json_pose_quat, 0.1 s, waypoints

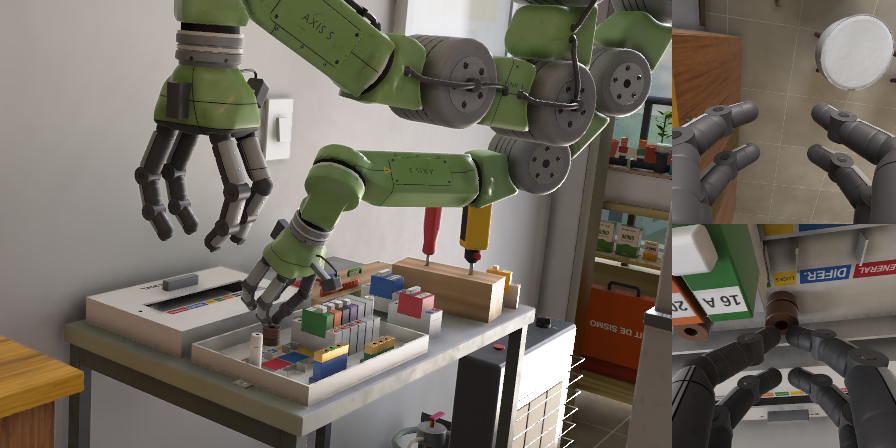R 465 229 895, 48 -3 -88, 9 100 1, 3, tips 19 -10 147, 18 9 146, -18 10 146, -18 -10 146. L 208 643 1125, 0 0 -100, -99 -11 0, 39, tips 18 28 146, 18 -27 146, -18 -27 146, -18 28 147. Base. Camera -369 1241 1313, 57 -80 -21, -80 -59 8
{"right": {"position": [0.465, 0.229, 0.895], "rotation": [0.247, 0.044, 0.968, -0.006], "gripper": 0.003, "thumb": [0.019, -0.010, 0.147], "index": [0.018, 0.009, 0.146], "middle": [-0.018, 0.010, 0.146], "ring": [-0.018, -0.010, 0.146]}, "left": {"position": [0.208, 0.643, 1.125], "rotation": [0.002, 0.745, -0.667, 0.001], "gripper": 0.039, "thumb": [0.018, 0.028, 0.146], "index": [0.018, -0.027, 0.146], "middle": [-0.018, -0.027, 0.146], "ring": [-0.018, 0.028, 0.147]}, "base": [0.000, 0.000, 0.000]}

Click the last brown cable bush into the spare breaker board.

{"right": {"position": [0.462, 0.227, 0.881], "rotation": [0.248, 0.042, 0.968, -0.006], "thumb": [0.019, -0.009, 0.147], "index": [0.018, 0.009, 0.147], "ring": [-0.018, -0.009, 0.147]}, "left": {"position": [0.208, 0.644, 1.125], "gripper": 0.038}}
